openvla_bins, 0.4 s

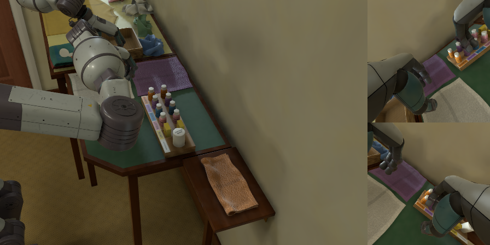R -251 -177 1581, -2 73 68, 89 -30 35, 44, tips 22 26 153, 30 90 155, 6 90 154. L -311 -293 1705, -1 72 69, -98 13 -15, 44, tips 21 -26 153, 30 -90 155, 6 -90 154. Base. Camera 1134, 3 -73 -68

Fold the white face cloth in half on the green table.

91 134 190 127 123 130 93 128 128 128 128 128 128 128 128 128 92 133 190 127 123 130 94 128 128 128 128 128 128 128 128 128 128 128 128
